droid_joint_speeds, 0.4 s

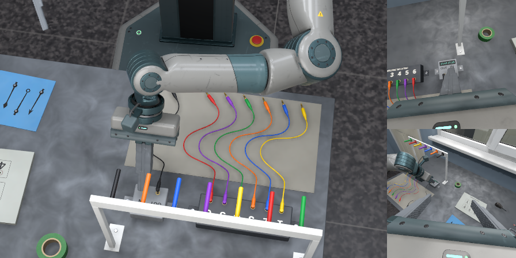R joints 39 67 -10 144 -106 82 36, 516 -297 295, 68 34 -65, 43 -90 -2, 128. L joints 64 11 -71 94 -144 94 67, 703 -28 64, 50 -3 -87, -7 -100 0, 0. Torso joints 627. Camera 1219 150 1298, -47 -6 -88, -10 99 -2

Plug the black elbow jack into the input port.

[0.00, 0.00, 0.00, 0.00, 0.00, 0.00, 0.00, 0.00, 0.00, 0.03, 0.01, 0.06, -0.02, 0.00, 0.02, 0.84, 0.000]
